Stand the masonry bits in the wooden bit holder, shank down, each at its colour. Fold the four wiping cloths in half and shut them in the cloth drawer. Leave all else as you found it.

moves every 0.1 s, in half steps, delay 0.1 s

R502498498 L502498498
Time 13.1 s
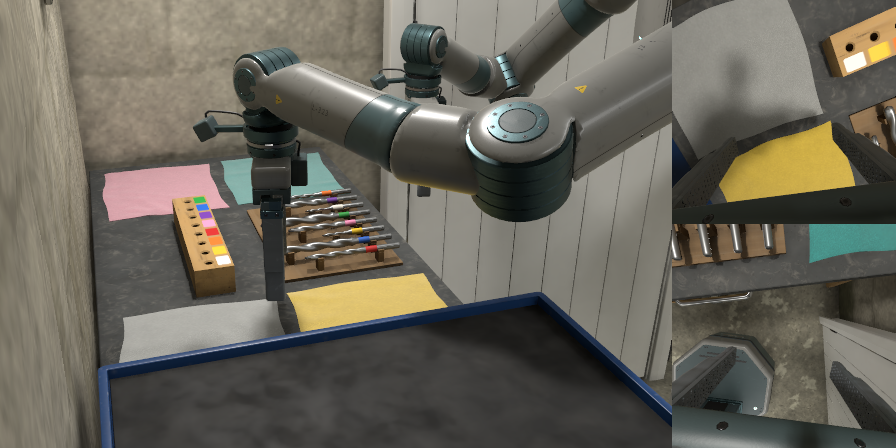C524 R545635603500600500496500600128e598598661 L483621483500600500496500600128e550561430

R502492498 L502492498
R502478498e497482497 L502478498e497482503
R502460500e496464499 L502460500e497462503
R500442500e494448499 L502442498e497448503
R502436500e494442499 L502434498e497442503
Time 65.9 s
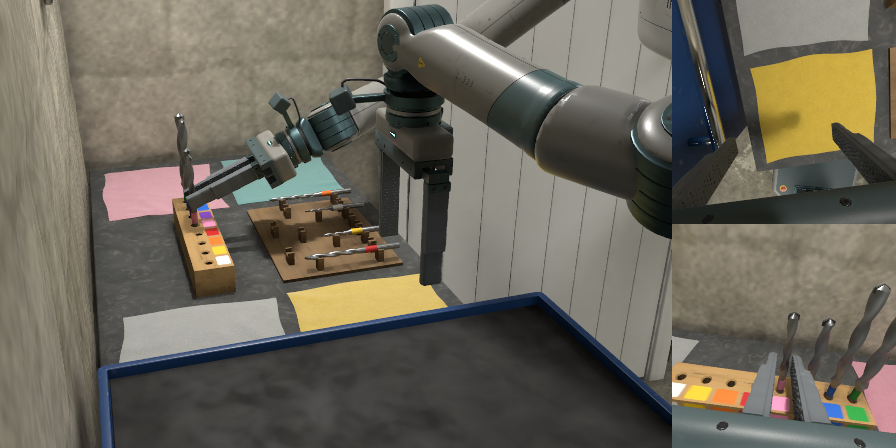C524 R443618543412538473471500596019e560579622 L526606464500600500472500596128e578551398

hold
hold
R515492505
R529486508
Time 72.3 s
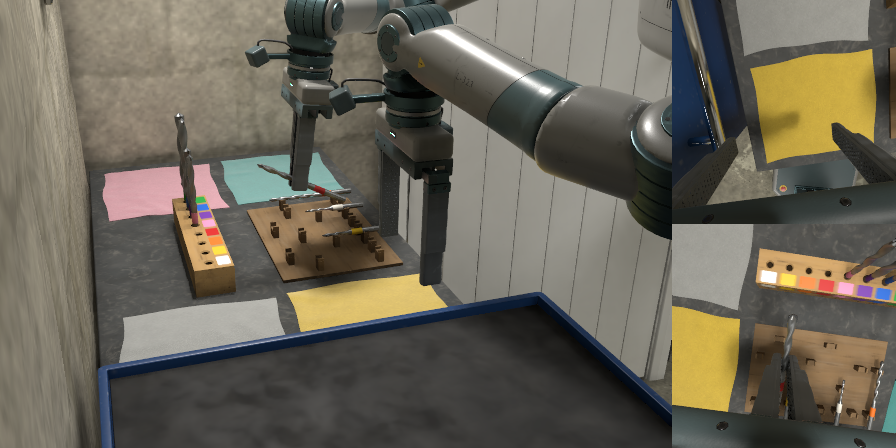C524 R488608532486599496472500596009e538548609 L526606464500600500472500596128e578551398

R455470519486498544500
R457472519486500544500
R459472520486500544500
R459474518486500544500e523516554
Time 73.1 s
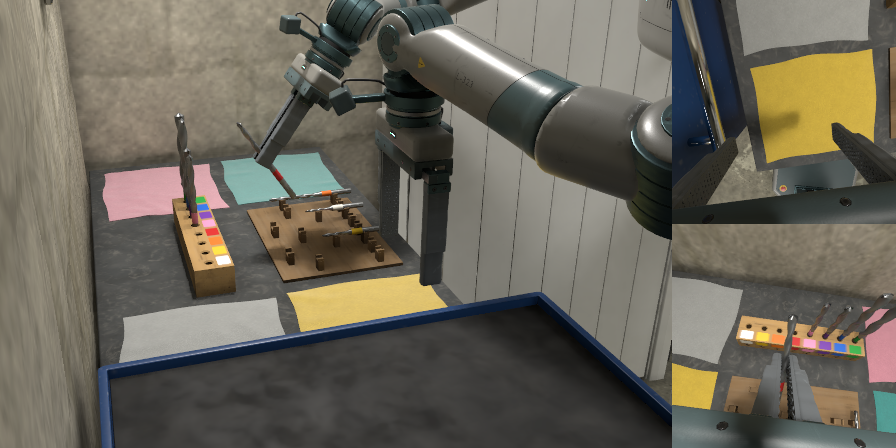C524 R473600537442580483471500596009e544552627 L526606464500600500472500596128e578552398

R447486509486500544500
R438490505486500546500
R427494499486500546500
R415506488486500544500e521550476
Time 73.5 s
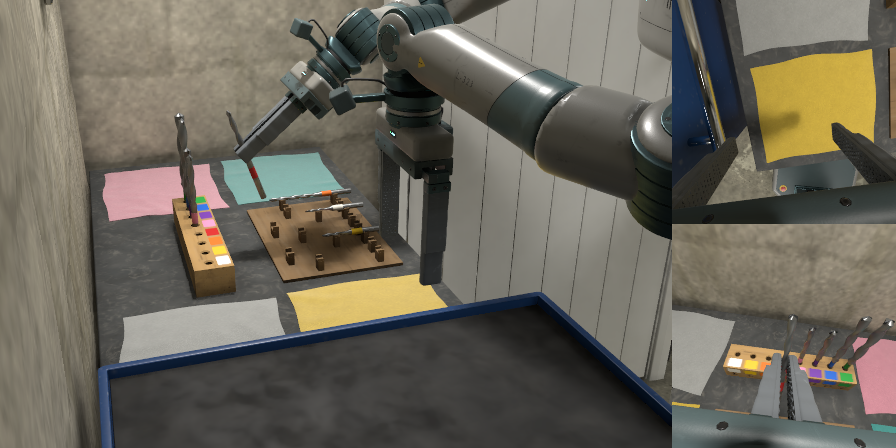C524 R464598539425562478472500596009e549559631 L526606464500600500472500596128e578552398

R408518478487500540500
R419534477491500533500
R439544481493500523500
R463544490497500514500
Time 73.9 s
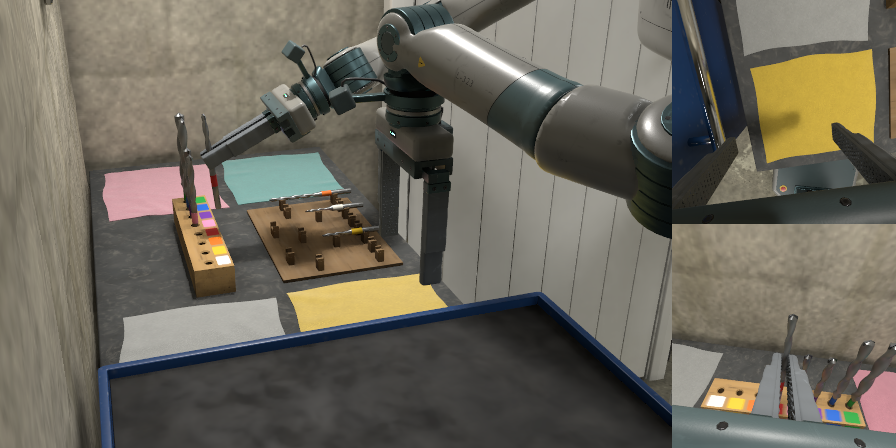C524 R450600536413543474472500596009e552567627 L526606464500600500472500596128e578551398

R482536496
R494522501
R500510500
hold
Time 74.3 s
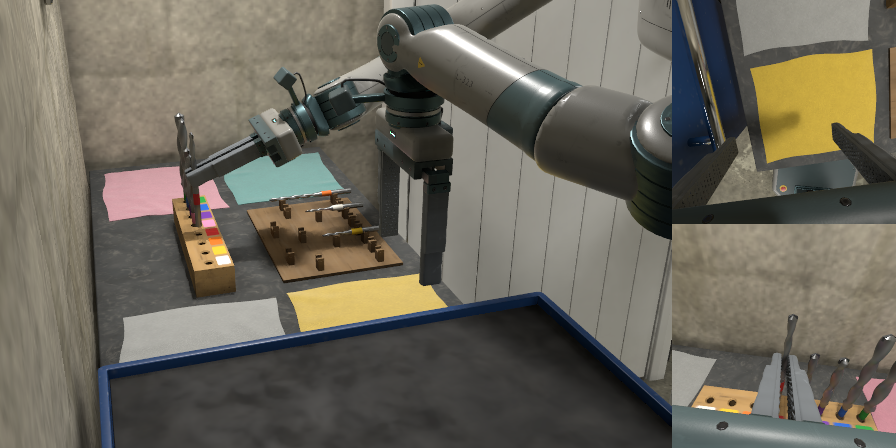C524 R445606535411537473471500596009e554572622 L526606464500600500472500596128e578551398

hold
hold
R504500501
R502502500
R502508500
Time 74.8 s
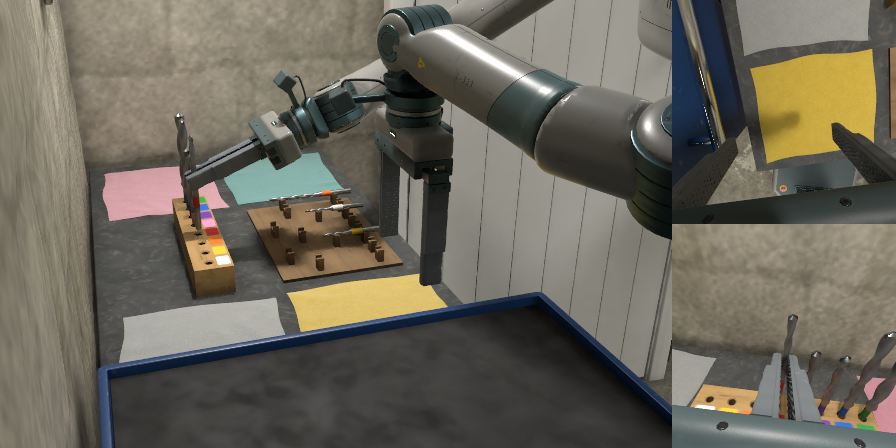C524 R445607534411537474471500596009e554572621 L526606464500600500472500596128e578551398

R502510500
R502512500
R502512502
R502512502
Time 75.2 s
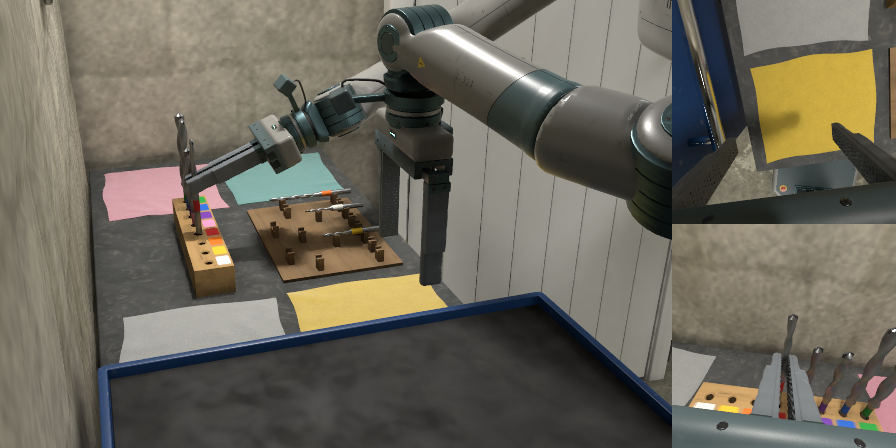C524 R445609534411537474471500596009e555573621 L526606464500600500472500596128e578551398

R502512502
R502514500
R502514500
R502514500
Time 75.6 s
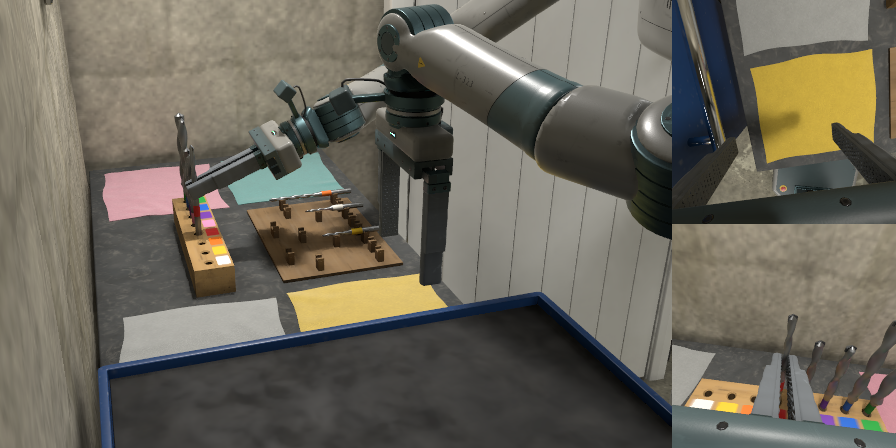C524 R445612534411537474471500596009e556575620 L526606464500600500472500596128e578551398

R504514501e501502494
R504512501
R504512501
R502512500
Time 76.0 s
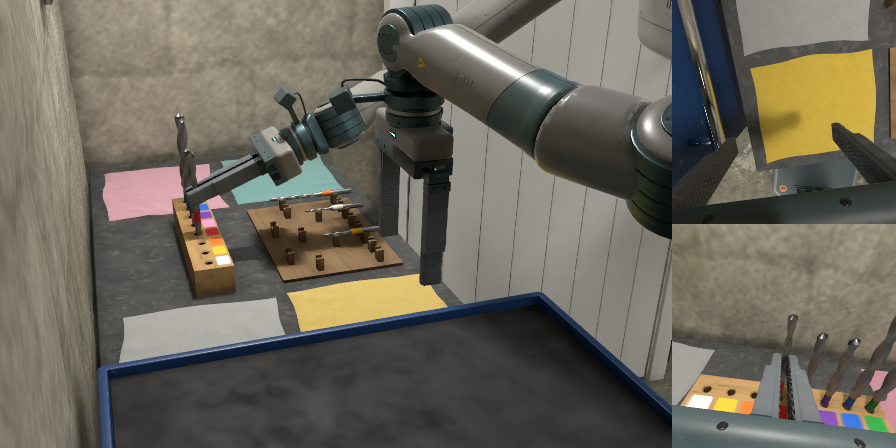C524 R445614534411537474472500596009e556575619 L526606464500600500472500596128e578551398

R502514500
R502514500
R502514500
R503512503
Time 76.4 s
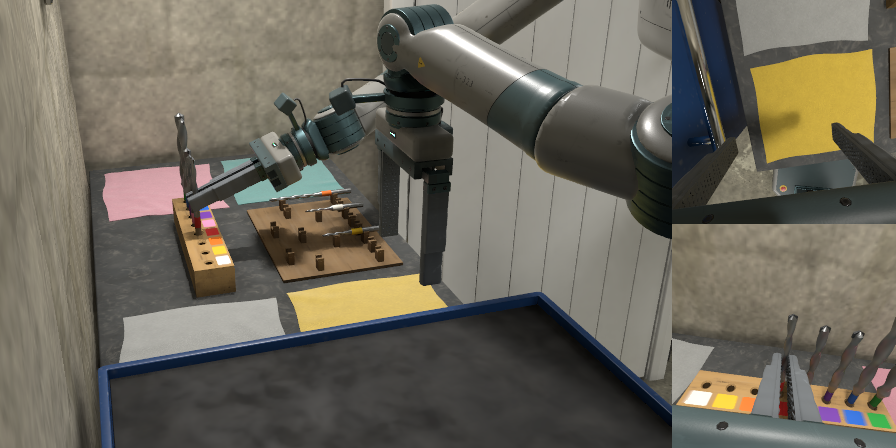C524 R445616534411537474472500596009e557576618 L526606464500600500472500596128e578551398

R504512501
R504512501
R502512500
R502498502
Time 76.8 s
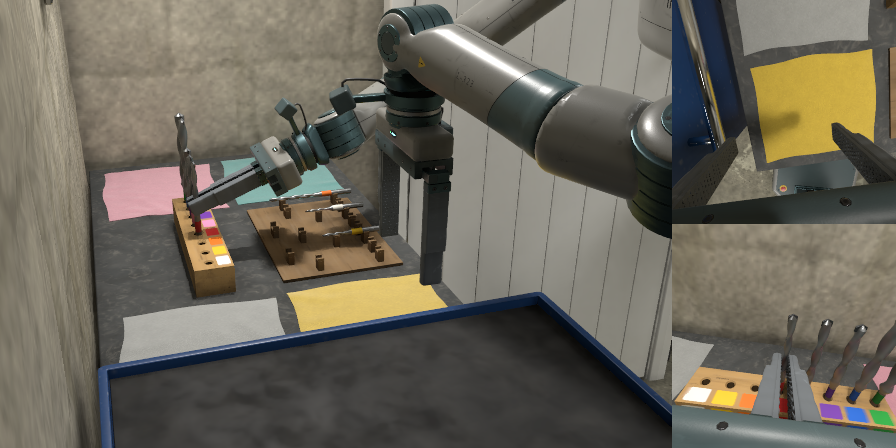C524 R445618534411537474472500596009e557577618 L526606464500600500472500596128e578551398

hold
hold
hold
hold
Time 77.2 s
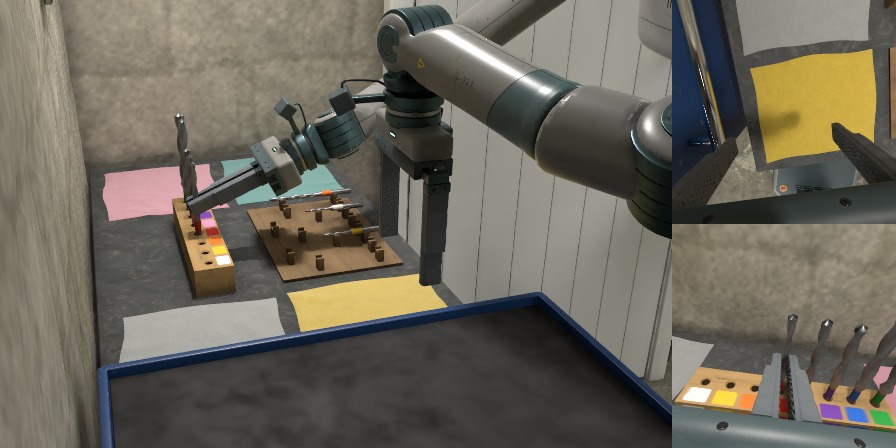C524 R445618534411537474471500596009e557577618 L526606464500600500472500596128e578551398

hold
R502498500500500500510
R502498500500500500509
hold
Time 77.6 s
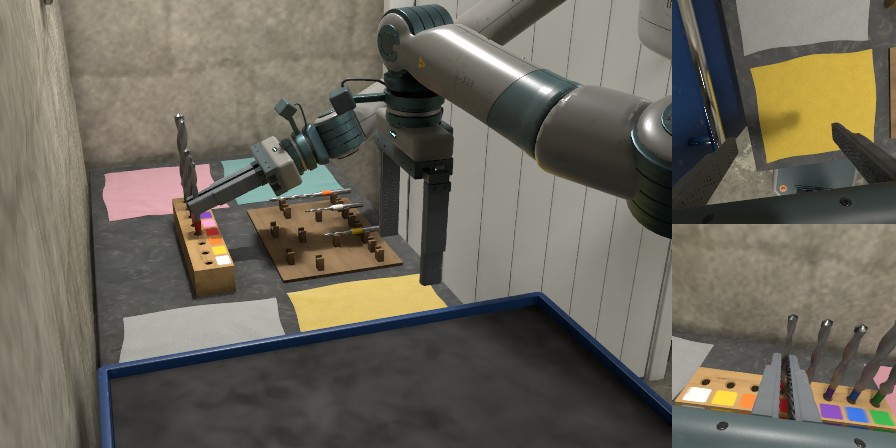C524 R445618534411537474471500596009e557577618 L526606464500600500472500596128e578551398

hold
hold
hold
hold
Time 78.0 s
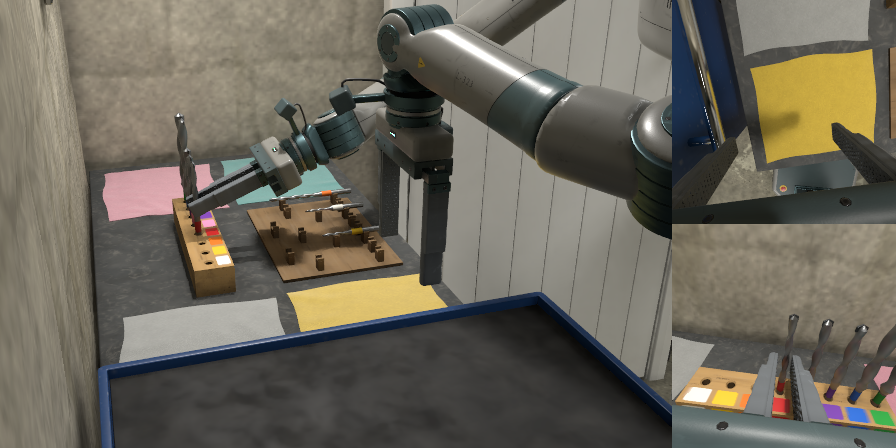C524 R445618534411537474471500596018e557577618 L526606464500600500472500596128e578551398

R515492507
R528486512500500498500
R551478521501500494500
R567474531503500486500
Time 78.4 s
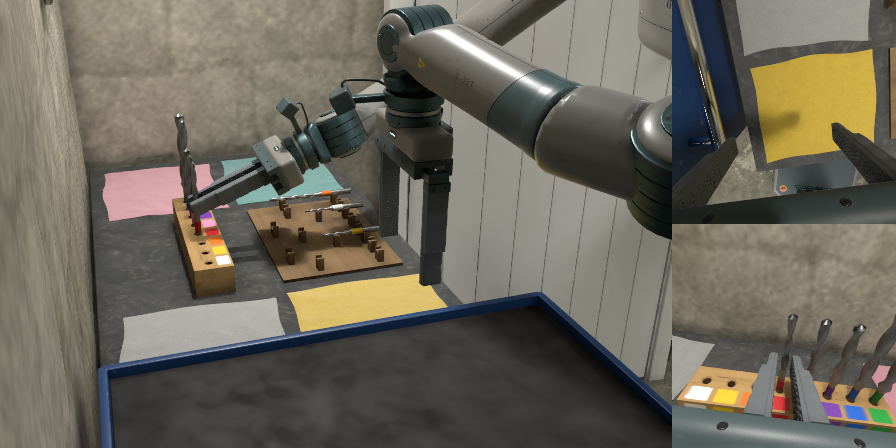C524 R446617535411537474471500596018e558577619 L526606464500600500472500596128e578551398

R577472541505498475500e493456572
R576474547509498465503e481436572
R569478550513498460500e470424563
R559484547514500456500e465422548
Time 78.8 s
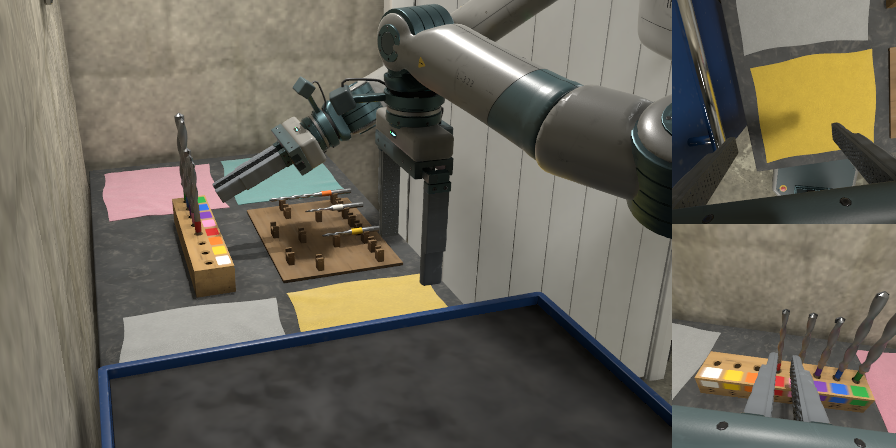C524 R457613540416547475471500596020e558573630 L526606464500600500472500596128e578551398

R551488548514500454500
R545490546514500452500
R541492548514498452500
R539494549514500452500
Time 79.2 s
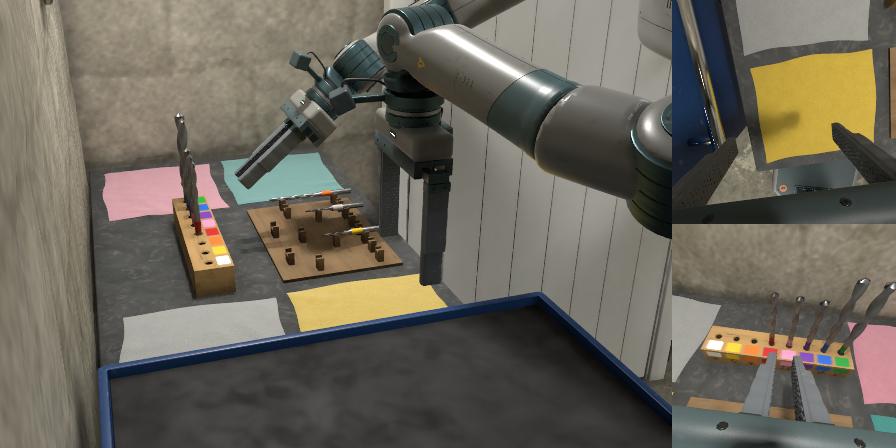C524 R465612548429567479471500596021e553561637 L526606464500600500472500596128e578551398

R536496551514500452500
R536496553514500452500
R535498557514500452500
R535500557514500454500
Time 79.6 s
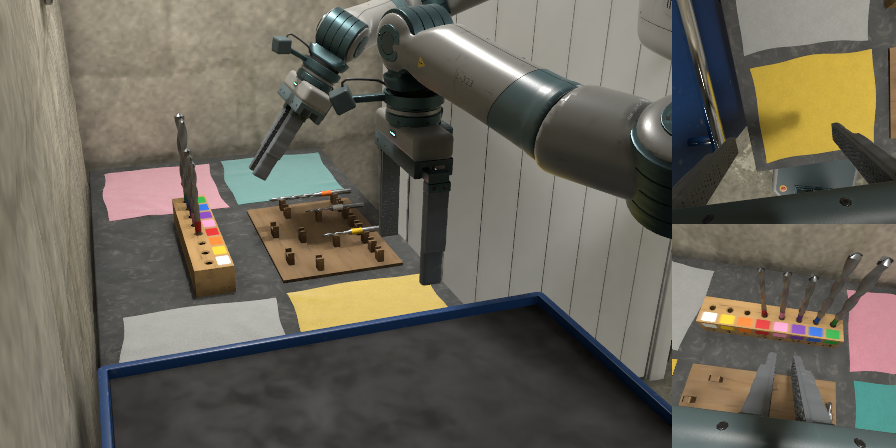C524 R471611555448584485471500596021e549552639 L526606464500600500472500596128e578551398

R533502558514500454500e477456491
R530502560514500454500
R530504560514500454500
R530504562514500454500
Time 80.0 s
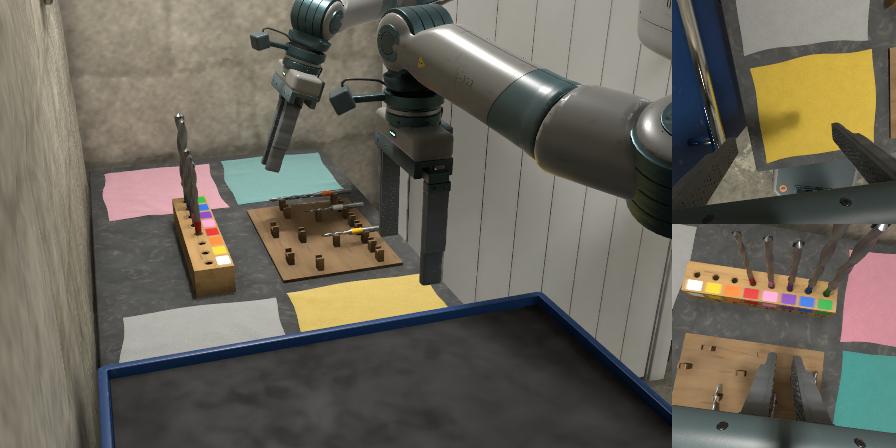C524 R476612565471595492471500596021e546545639 L526606464500600500472500596128e578551398

R530506560512500453500
R530504560512500453500
R532508560514500454500
R535510558514500454500
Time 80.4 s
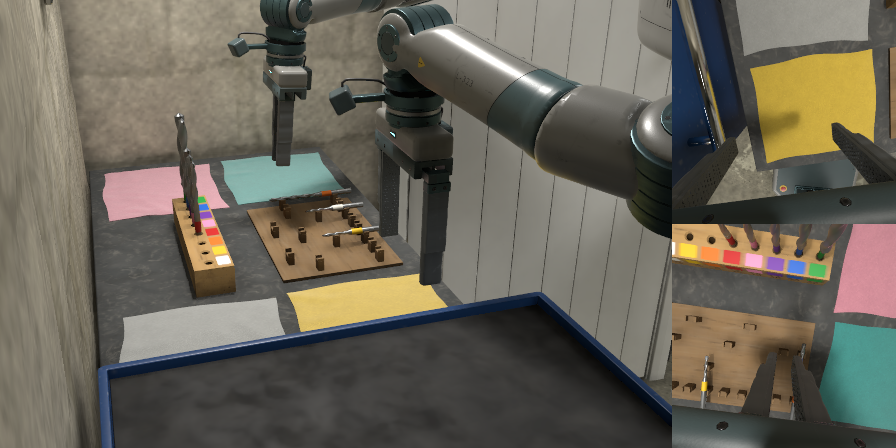C524 R480613574496600498471500596021e543541636 L526606464500600500472500596128e578551398

R537516555514498454500
R542526552514500456500
R545548540512500462500
R543568528511500470500
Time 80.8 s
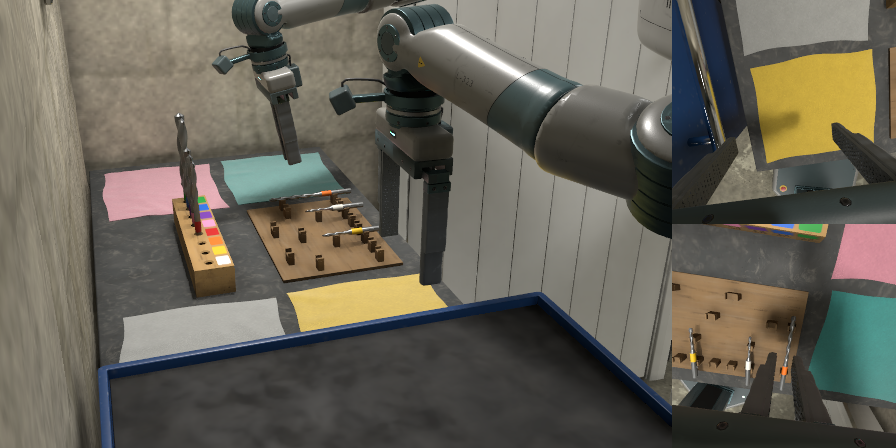C524 R485616583521598505471501596021e540540629 L526606464500600500472500596128e578551398

R535582516509500479500
R523582509
R513572505503500495500
R508560502
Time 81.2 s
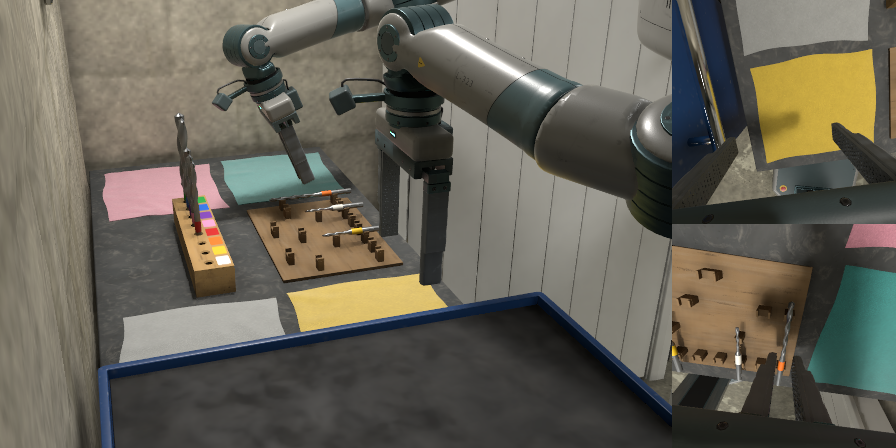C524 R491628586535593510471500596021e540546622 L526606464500600500472500596128e578551398

R504542501e498514471
R504530501
hold
hold
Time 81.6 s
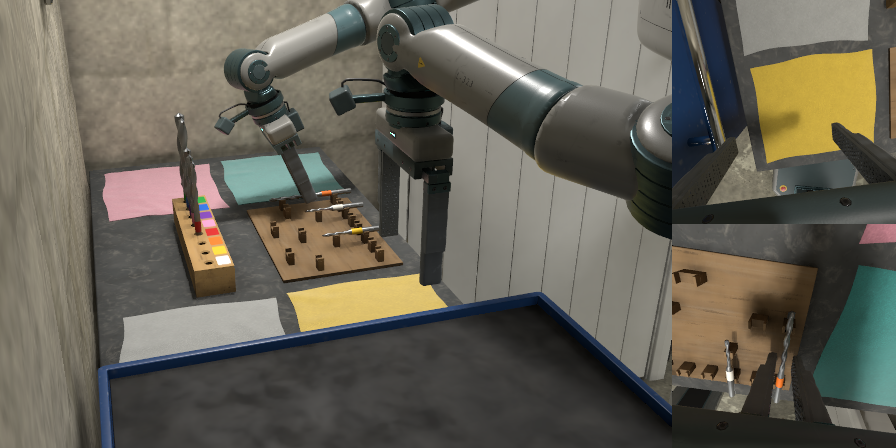C524 R491636587536593511471500596021e540549618 L526606464500600500472500596128e578551398

hold
hold
R502500502500500500479
hold
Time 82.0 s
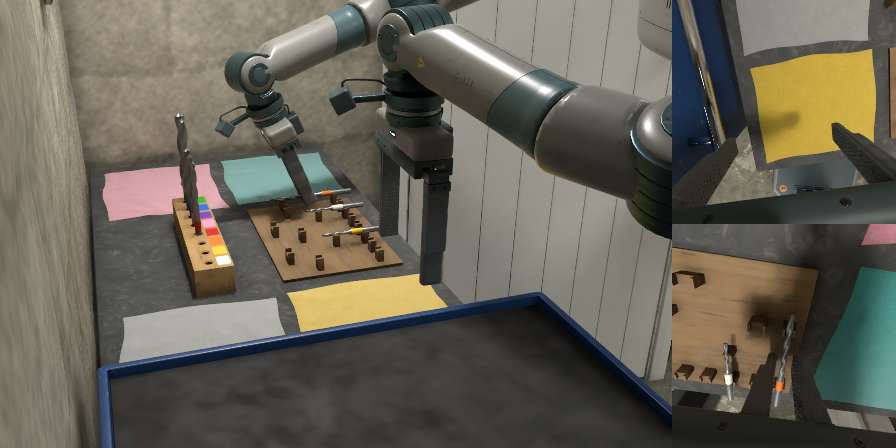C524 R491637586536593511471500596021e540550617 L526606464500600500472500596128e578551398

hold
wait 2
R503498503
hold
hold
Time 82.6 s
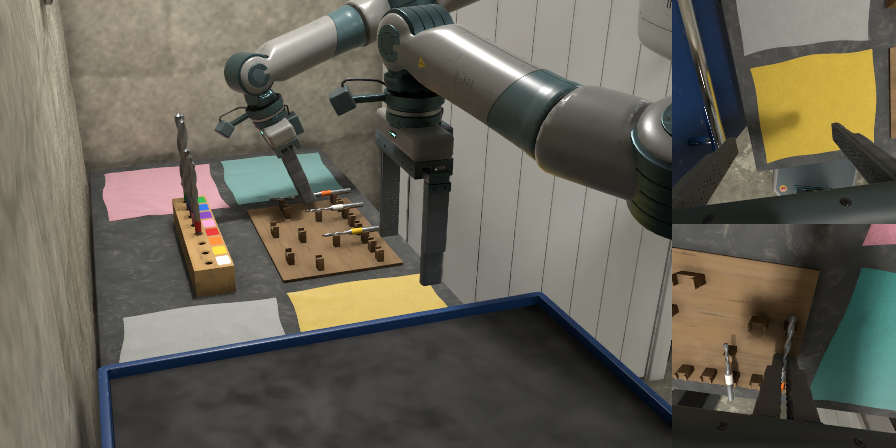C524 R491637586536593511471500596007e540550617 L526606464500600500472500596128e578551398

hold
R502484502500500502500
R500466500
R496438491499500506500
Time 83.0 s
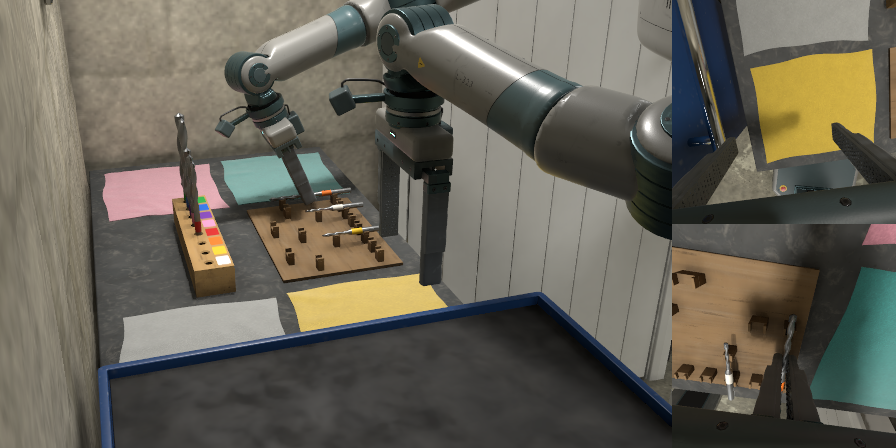C524 R491636586536593511471500596007e540550618 L526606464500600500472500596128e578551398

R490418478496500511500
R482408459493500521500
R473406445490500529500
R468418432488500536500
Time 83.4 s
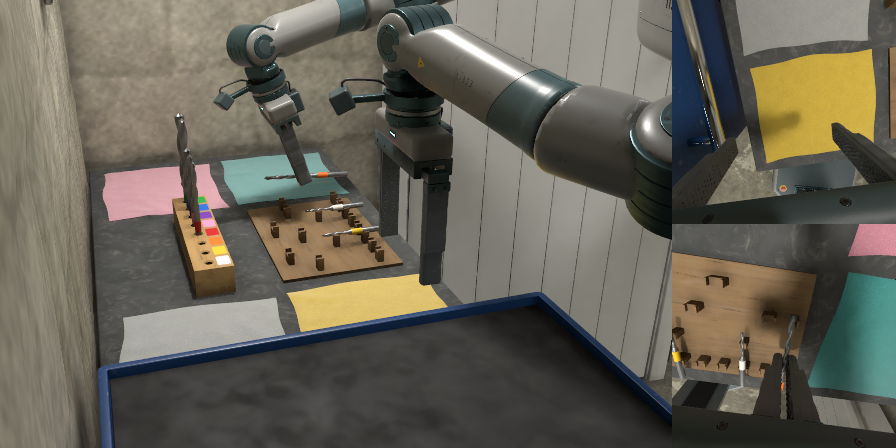C524 R489624583528595509471500596007e540545623 L526606464500600500472500596128e578551398

R464430427487500540500e497472522
R464442427487500542500
R466448429485500542500
R470456430485500542500
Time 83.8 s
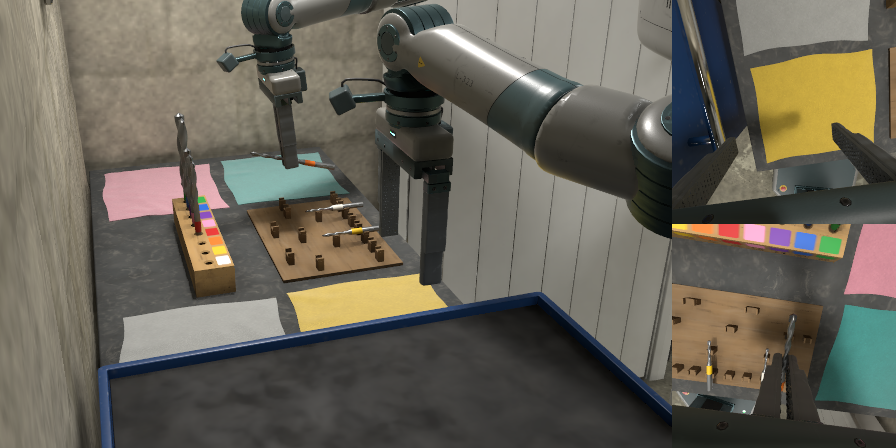C524 R483614571507600503471499596007e540540628 L526606464500600500472500596128e578551398

R471460433485500544500
R473462435486500544500
R475464437486500544500
R476466438486500544500
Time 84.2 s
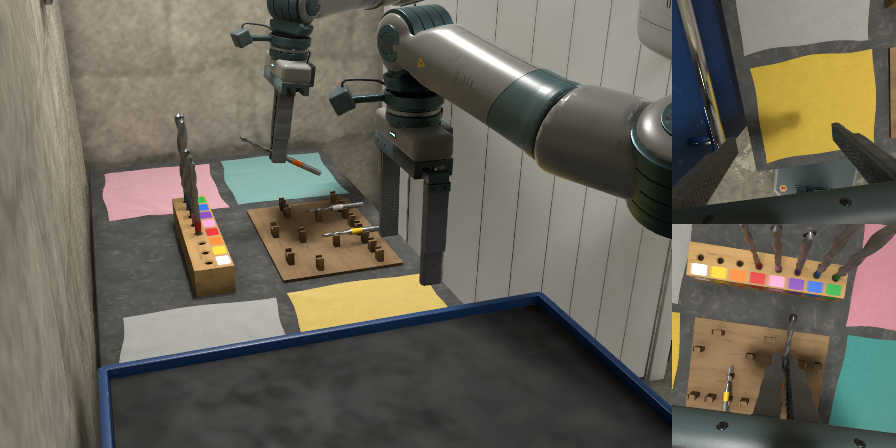C524 R478608561483599495471500596007e541540631 L526606464500600500472500596128e578551398

R480468441486500544500
R482470441486500544500
R482472443486500544500e509522504
R482474443485500544500e510526500
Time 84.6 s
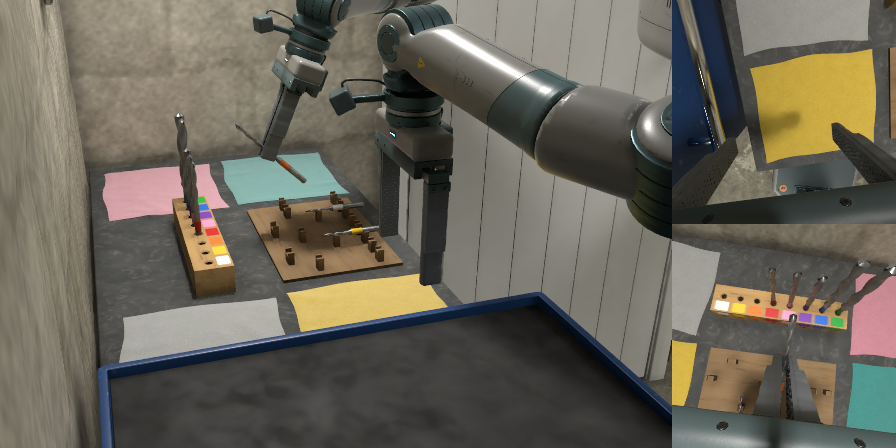C524 R474603551461591489472499596007e542542633 L526606464500600500472500596128e578551398

R482476443485498544500
R480478442484498546500
R477480444486500546500
R470484447486500546500
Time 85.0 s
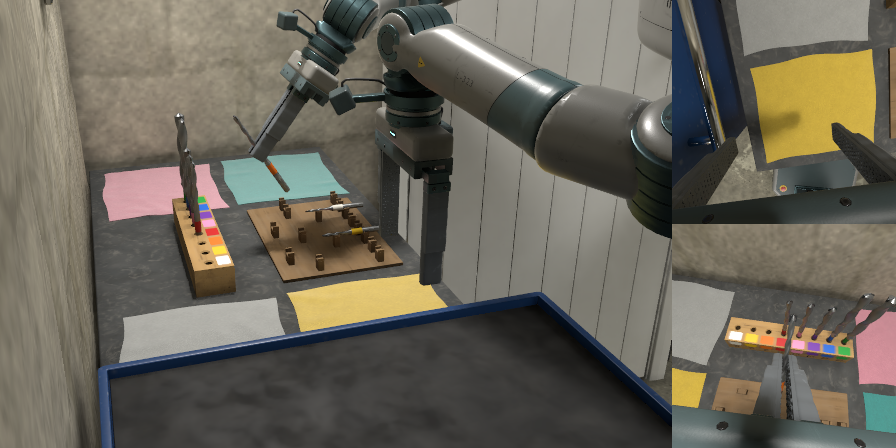C524 R471600542440578482471500596007e544547633 L526606464500600500472500596128e578551398

R467484446486500544500
R454488447486500544500
R443494451486500544500e513554460
R423506457486500544500e512554453
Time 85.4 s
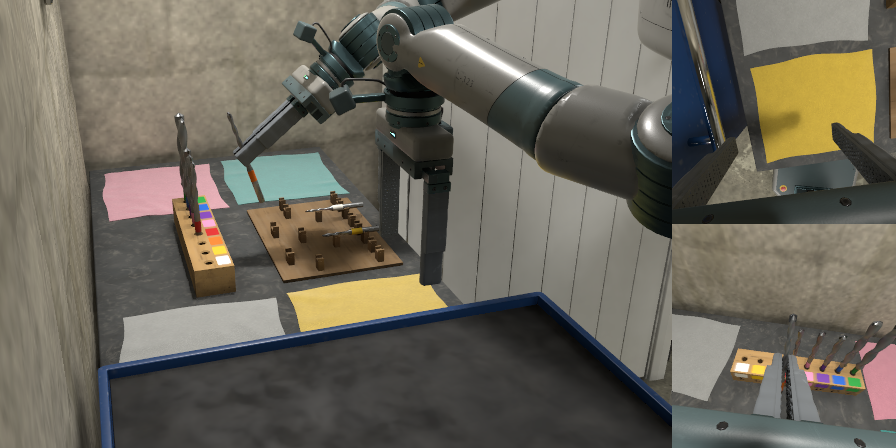C524 R465598533424560477471500596007e546555629 L526606464500600500472500596128e578551398

R412518463487500540500
R418534472491500533500
R436544482493500523500
R463544490497500516500
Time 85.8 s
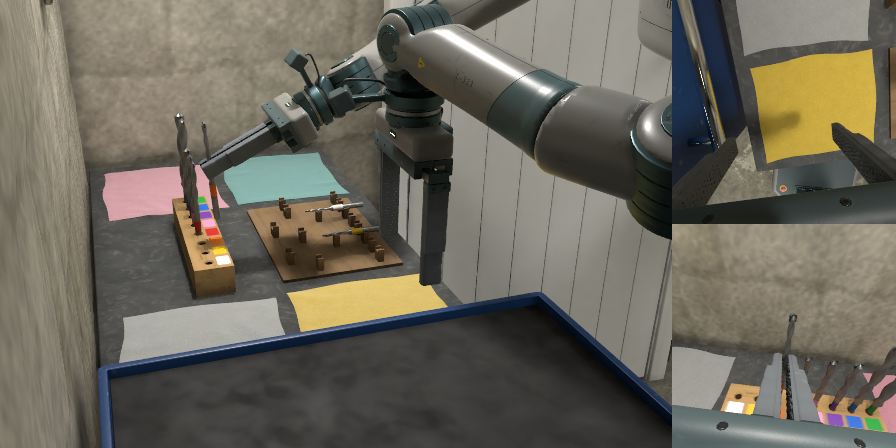C524 R451601527413542474471500596007e548564621 L526606464500600500472500596128e578551398

R484536499
R496522501
hold
hold
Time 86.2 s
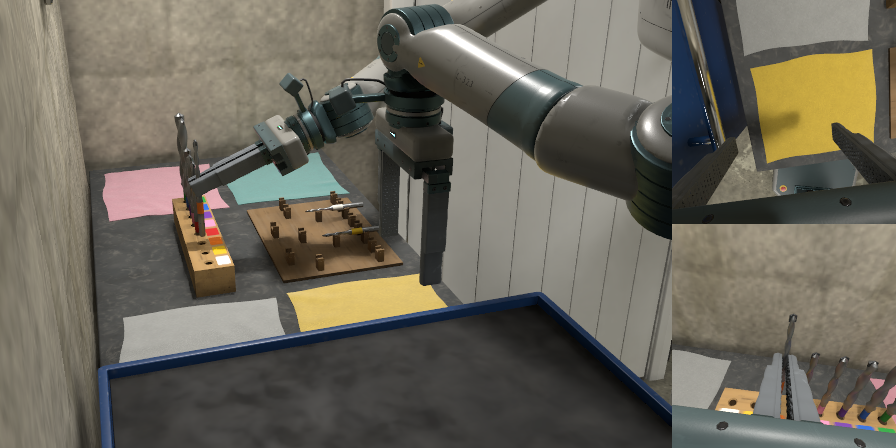C524 R448607526411537473471500596007e551569617 L526606464500600500472500596128e578551398

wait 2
R500500502
R500504500
R498508500
R500510500
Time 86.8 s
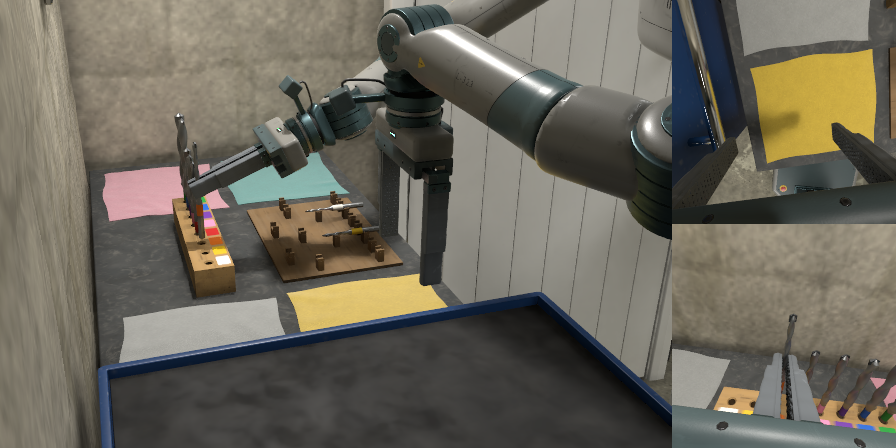C524 R448607526411537474471500596007e551570616 L526606464500600500472500596128e578551398

R502512500
R502514502
R503514503e499502494
R502514502
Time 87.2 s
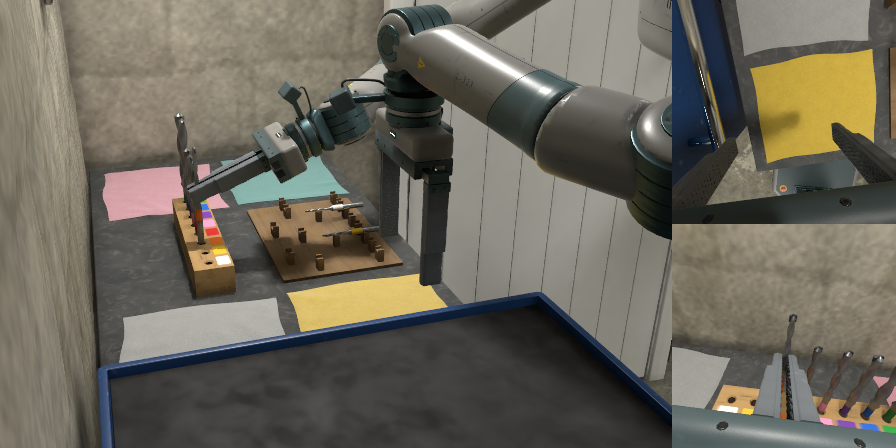C524 R447610526411537473471500596007e552571615 L526606464500600500472500596128e578551398

R503514503
R502514502
R502512502
R502512500
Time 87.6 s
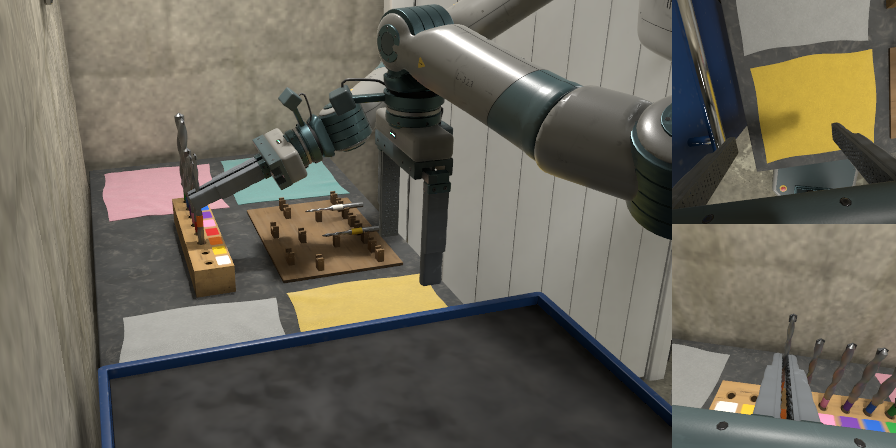C524 R447612526411537474471500596007e552571615 L526606464500600500472500596128e578552398

R502512500
R504512501
R502512502
R502512502
